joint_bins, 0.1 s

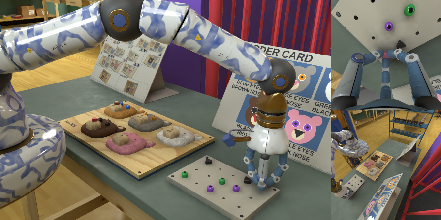R joints 51 63 3 54 -3 63 -72, 464 -472 34, 0 0 -100, 91 41 0, 9, tips 0 -13 146, 11 6 146, -10 6 146. Torso joints 579. Base. Camera -158 -793 488, 64 66 -38, 72 -69 0

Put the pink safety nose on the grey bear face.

128 125 128 130 128 129 128 0 128 128 128 128 128 128 128 128 128 128 128 128 128
